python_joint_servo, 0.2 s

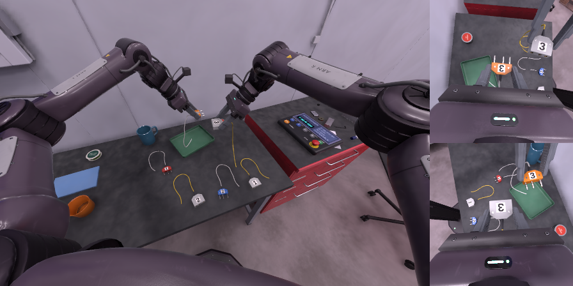R joints 105 5 -104 53 -63 52 -140, 575 88 275, -22 58 -78, 93 36 1, 49. L joints 92 52 -77 83 -74 16 -114, 613 204 275, 28 -49 -82, -86 -51 1, 44. Torso joints 779. Camera 135 19 639, 66 14 -74, 21 -98 0
right.servo_j([1.832, 0.095, -1.814, 0.926, -1.099, 0.906, -2.437])
right.gripper.move(0.049)
left.servo_j([1.606, 0.909, -1.339, 1.447, -1.291, 0.271, -1.991])
left.gripper.move(0.044)
torso.move(0.779)

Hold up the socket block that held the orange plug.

right.servo_j([1.832, 0.098, -1.810, 0.931, -1.100, 0.903, -2.435])
right.gripper.move(0.040)
left.servo_j([1.609, 0.817, -1.373, 1.243, -1.255, 0.234, -2.015])
left.gripper.move(0.034)
